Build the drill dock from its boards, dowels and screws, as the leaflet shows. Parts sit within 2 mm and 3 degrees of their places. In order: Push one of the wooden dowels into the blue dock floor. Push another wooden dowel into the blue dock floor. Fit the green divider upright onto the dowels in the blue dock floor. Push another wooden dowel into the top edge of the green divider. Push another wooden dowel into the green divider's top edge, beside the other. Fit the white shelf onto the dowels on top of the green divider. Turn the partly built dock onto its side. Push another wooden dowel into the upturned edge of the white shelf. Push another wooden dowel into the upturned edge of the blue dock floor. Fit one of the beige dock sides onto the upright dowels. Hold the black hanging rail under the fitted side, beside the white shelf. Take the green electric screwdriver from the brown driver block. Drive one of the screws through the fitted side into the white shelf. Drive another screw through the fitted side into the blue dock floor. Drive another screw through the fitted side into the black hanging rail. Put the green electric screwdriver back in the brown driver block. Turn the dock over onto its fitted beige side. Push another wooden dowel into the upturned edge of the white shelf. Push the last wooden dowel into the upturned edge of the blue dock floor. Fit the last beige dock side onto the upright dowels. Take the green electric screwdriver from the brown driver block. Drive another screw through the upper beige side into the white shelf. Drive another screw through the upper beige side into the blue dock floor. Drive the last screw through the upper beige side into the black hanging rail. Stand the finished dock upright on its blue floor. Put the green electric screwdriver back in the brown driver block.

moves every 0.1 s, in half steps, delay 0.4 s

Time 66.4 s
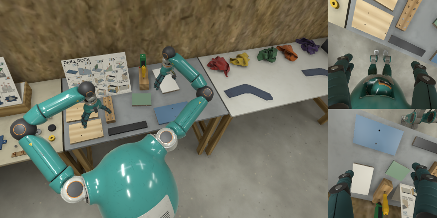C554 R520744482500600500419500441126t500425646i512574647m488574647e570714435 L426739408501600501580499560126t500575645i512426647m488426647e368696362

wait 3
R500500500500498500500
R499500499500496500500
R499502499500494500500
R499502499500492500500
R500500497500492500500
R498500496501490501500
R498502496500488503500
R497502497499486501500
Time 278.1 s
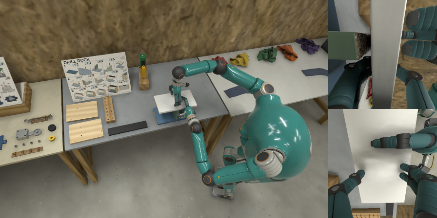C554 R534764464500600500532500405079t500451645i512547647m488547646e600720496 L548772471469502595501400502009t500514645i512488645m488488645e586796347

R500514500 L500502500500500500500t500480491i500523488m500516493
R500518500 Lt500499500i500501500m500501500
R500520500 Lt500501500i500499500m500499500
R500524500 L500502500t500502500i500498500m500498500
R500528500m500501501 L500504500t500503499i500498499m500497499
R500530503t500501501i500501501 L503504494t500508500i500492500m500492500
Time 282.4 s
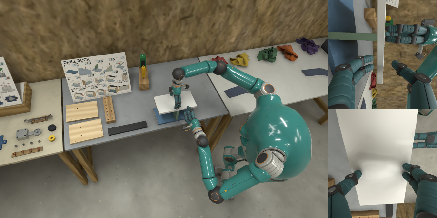C554 R534768463500600496531496405090t500445644i512552648m488553647e601722498 L555773448469502595502400502040t500529645i512472646m488473647e592798325

R500478503m500529502
R501482496m500519500
R500494497500500500500m500505499
Rm500498500
hold
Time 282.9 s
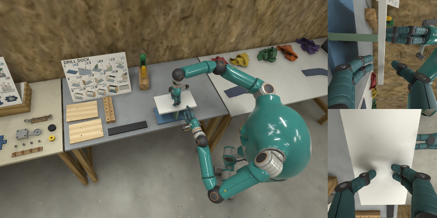C554 R534767464500600500531500405050t500468644i512534646m488536646e601721497 L555773449469502595501400503040t500529645i512472646m488473647e592798325

hold
hold
R506482503m500499500 L505502486
R513464506 L509502475
R535458515 L506500481
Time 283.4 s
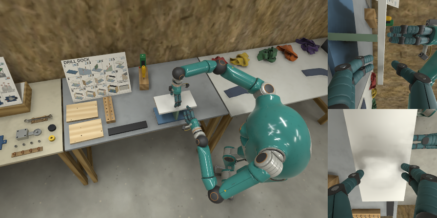C554 R534765464500600500531500405084t500449646i512549647m488551647e601720496 L555773448469502595501400503040t500529645i512472646m488473647e592798325

R555466525e534478555
R570468539e548478570 L501500501
R577470540e552484571
R574476534e550488561
R564478530
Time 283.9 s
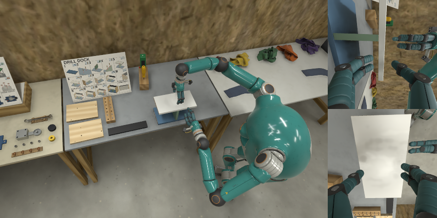C554 R540758466500600500531500405083t500449646i512549647m488550647e603717500 L556773445468502595501400502040t500529645i512472646m488473647e593797322

R548484524
R533488517
R517496508
hold
hold
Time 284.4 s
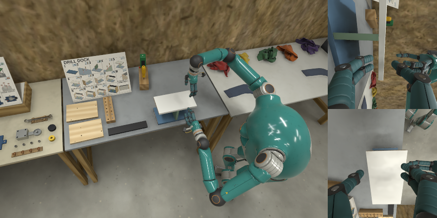C554 R558750476499600500531500405083t500449646i512549647m488550647e616713517 L556773445469502595501400503040t500529645i512472646m488473647e593797322

hold
hold
R500500500
L503500500
L504502498
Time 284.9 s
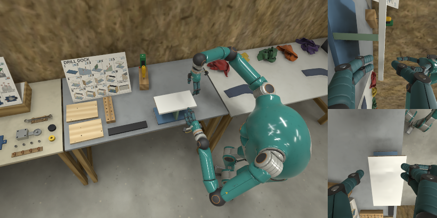C554 R562749477500600500531500405083t500449646i512549647m488550647e620712520 L556773445469502595501400503040t500529645i512472646m488473647e593797322

hold
L500500500
hold
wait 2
R497504497499502501500
R491506495496502504500
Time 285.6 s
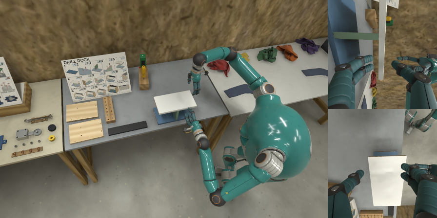C554 R562749477500600500531500405083t500449646i512549647m488550647e620712520 L557773445469502595501400503040t500529645i512472646m488473647e594798321

R487510491495504509500
R484512485493506510500
R479514481491506513500
R475516477489506515500
R472516475485508516500
R470514470483510519500e499528510
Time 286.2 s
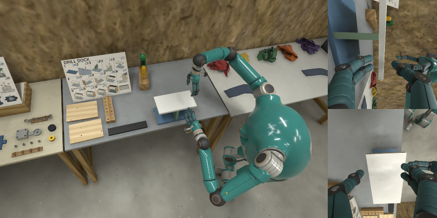C554 R559751475495600497529498404083t500449646i512549647m488550647e620713521 L557773445469502595501400503040t500529645i512472646m488473647e594798322

R469514469480510522500
R465512464477510523500
R465508461476512524500
R465502458472512526500e507534517
R467496459468510527500e511538518 Le500504503
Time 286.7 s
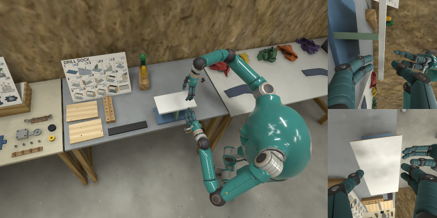C554 R552755468479597485523490403083t500449646i512549647m488550647e620718522 L557773445469502595501400503040t500529645i512472646m488473647e594798322

R468490464466510529500e511538518
R471482466463512529500e518532522 Le500494497
R476478470463510529500
R479466481462508530500
R487474494463508529500e534526528
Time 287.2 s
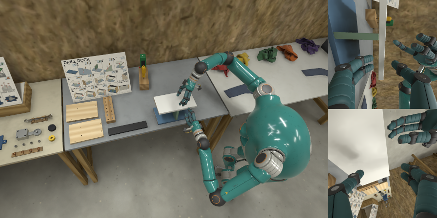C554 R541754457455582465517469406083t500449646i512549647m488550647e621726526 L557773445469502595501400502040t500529645i512472646m488473647e594798322

R492466506466508532500e544512532
R500468518471506533500e551504533
R506470535476504532500e557496532
R515474549482502532500e567486533 Le500500500
R523474558489500533500e574474531
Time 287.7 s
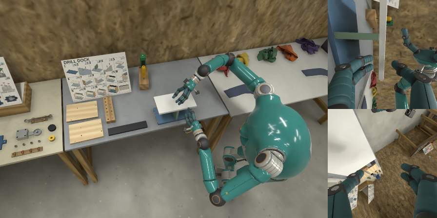C554 R535746451433551447521444420084t500449646i512549647m488550647e627734532 L557773445469502595501400503040t500529645i512472646m488473647e594798321

R533468559494498537500e579466525
R541466550499494540500e578472521
R553448531505486548500e569470513
R567434506513476557500e560472508
R582430474523466564500
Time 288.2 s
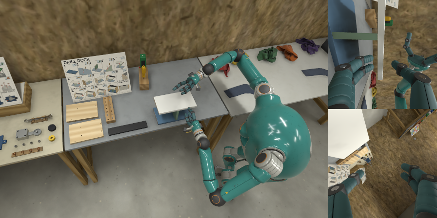C554 R539737463421518442538441429084t500449646i512549647m488550647e644731540 L557773445469502595501400503040t500529645i512472646m488473647e593797321

R591440450531460565500
R594454440536456562500
R596472438540452560500
R597492442543452557500
R595510451544452553500
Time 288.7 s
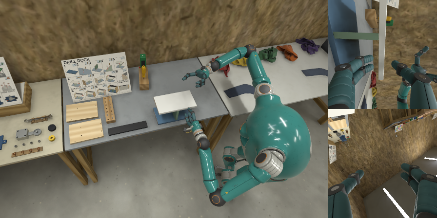C554 R558721465434488426574479437084t500449646i512549647m488550647e662723544 L557773445469502595501400503040t500529645i512472646m488473647e594798321

R590528462547454550500
R582542474548456546500e496486496
R574554489549458541500e494486495
R564560504550460540500e496488496
R552566520552462535500
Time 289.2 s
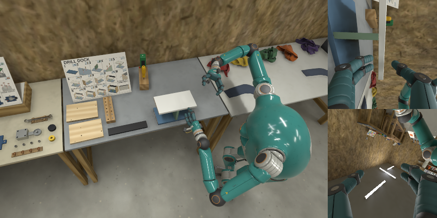C554 R586719449477499403588542479084t500449646i512549647m488550647e665720543 L557773445469502595501400503040t500529645i512472646m488473647e594798321

R541568532553466531500
R531566541554470527500
R523560550552474523500
R516552557551476521500
R508546563549478520500
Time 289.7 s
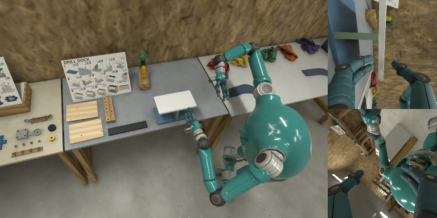C554 R604736450506542409564568536084t500449646i512549647m488550647e665717543 L557773445469502595501400503040t500529645i512472646m488473647e594797321

R504540565549482517500
R499530567546486514500
R498522565543488512500
R496516564542490510500e500490497
R495510560537492509500
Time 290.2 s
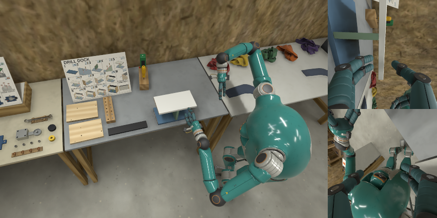C554 R609752466510580442538551577084t500449646i512549647m488550647e664716542 L557773445469502595501400503040t500529645i512472646m488473647e594797321

R494504554533494508500
R496500550529496507500
R495498544526498507500
R496498537523498504500
R497496527519498503500
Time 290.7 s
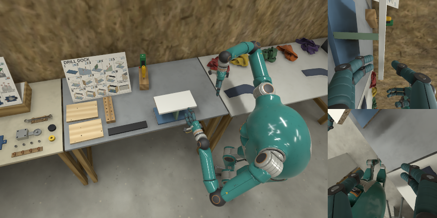C554 R608758485505597477526521594084t500449646i512549647m488550647e665714542 L557773445469502595501400503040t500529645i512472646m488473647e594797321

R498496520511500502500
R499498513507500501500
R499500507
hold
hold
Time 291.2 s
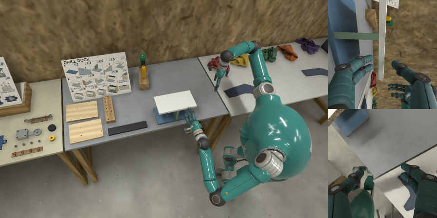C554 R607757495500600497523502597084t500449646i512549647m488550647e665714542 L557773445469502595501400503040t500529645i512472646m488473647e594797321

L511478485
L517456472
L509442463
L495436463
L479438481
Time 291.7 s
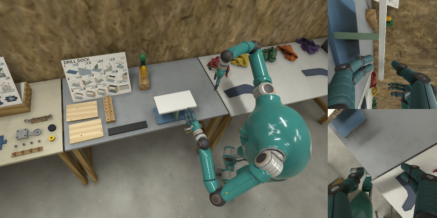C554 R606757497500600500523500597084t500449646i512549647m488550647e665714541 L557773444469502595501400503040t500529645i512472646m488473647e594797321

L470446500e459452501
L481456518e463468520
L500464530e472490540
R500498500501500501500 L512472535e480504546
L514480529e487506542
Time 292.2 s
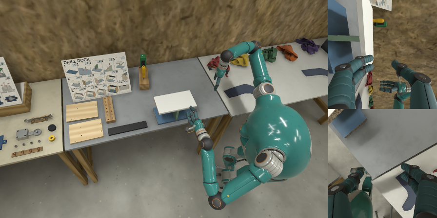C554 R606757497500600499523500597084t500449646i512549647m488550647e665714541 L556756437469502595501400502040t500529645i512472646m488473647e590790316

R500500500 L509488516e494504524
Le498500509
hold
hold
R500498500
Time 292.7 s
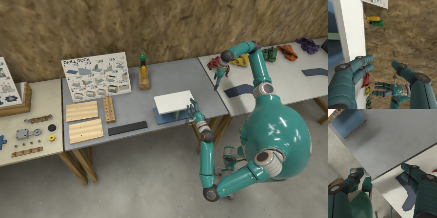C554 R606757497500600500523500597084t500449646i512549647m488550647e665714541 L557748444469502595501400502040t500529645i512472646m488473647e582786325

R500490500e500494500 L500488500e509508514
R500474500e499484501 L501472501499500501500e519508527
R501458499501500501500e499474501 L503456500500500503500e524494530
R503446500e497468500 L501446499e523480528
R503444500500500503500e499466499 L501444499e518470524
R500452500e501466499 L501450501500500500500e519466517
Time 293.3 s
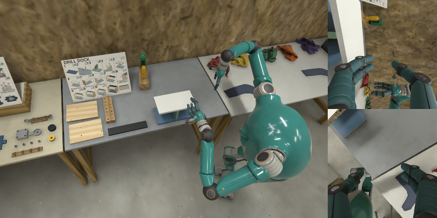C554 R606755497500600500523500597084t500449646i512549647m488550647e665714541 L557746445469502595501400502040t500529645i512472646m488473647e583787327

R500456500e500466497 L501454501500500503500e520462510
R500458500e501464496 L500456500e522458506
R503458500e503466494 L501458499e523458504
R503462500e503468494 L501462499e527458503
R500464500e501472493 L500464500e527456503
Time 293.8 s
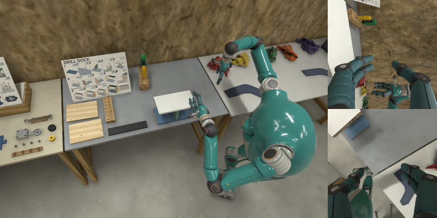C554 R607741497498600500523500597084t500449646i512549647m488550647e664705541 L557731445469501595503400502040t500529645i512472646m488473647e588781334

R497468500e500478492 L499470501e530456503
R496480502500500497500e499486489 L496484502498500496500e535460499
R496498502e495498490 L493504502500500494500e533476500
R497510500500500497500e494508495 L494514500e518496500
hold
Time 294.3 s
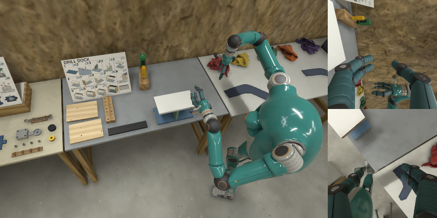C554 R607729497498600500523500597084t500449646i512549647m488550647e665696540 L558720444469501595504400502040t500529645i512472646m488473647e594769335

R499498501 L500496500
hold
hold
L503498500500502494500
L503504503500506482500
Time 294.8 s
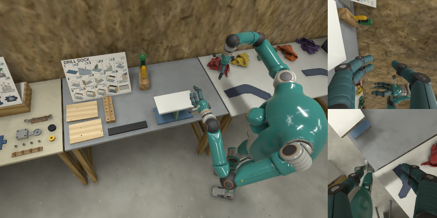C554 R606729497500600500523500597084t500449646i512549647m488550647e664696538 L556721445469502595501400502040t500529645i512472646m488473647e601764335

L504508504503512470500
L507510504502516462500
L506512503503518457500
L507512504503518455500
L507514504502516453500
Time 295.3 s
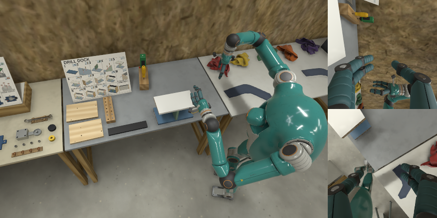C554 R606729497500600500523500597084t500449646i512549647m488550647e664696538 L557721445472504596492400502040t500529645i512472646m488473647e600764335

L506514503502516453500
L504514501500514455500
L503514503500514455500
L503514503500512455500
L503514503497512455500
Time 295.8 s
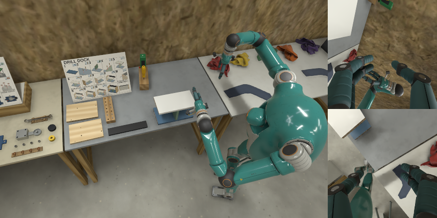C554 R606729497500600500523500597084t500449646i512549647m488550647e664695538 L560725446491509599452412504040t500529645i512472646m488473647e599762336

L501514501497510455500
L500514500497510455500
L500518500497510455500
L499516501496510453500
L497516500495508452500e501502514
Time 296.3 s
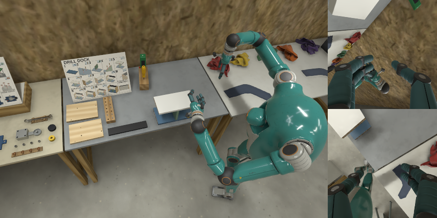C554 R606729497500600500523500597084t500449646i512549647m488550647e664695538 L561730447508510599420441512040t500529645i512472646m488473647e598762339

L499516499495508452500
L497520497495506452500
L497518497495506452500
L497518497495506452500
L494518497495506452500
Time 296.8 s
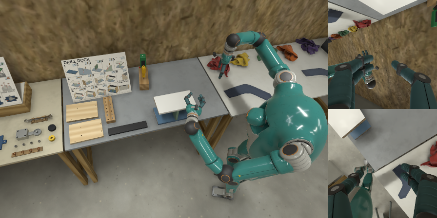C554 R606729497500600500523500597084t500449646i512549647m488550647e664695538 L561734447520507598404482521040t500529645i512472646m488473647e598762342

L493520496493504454500
L494520495492504452500
L494520495493504451500
L491520495493502451500
L491520495492502452500
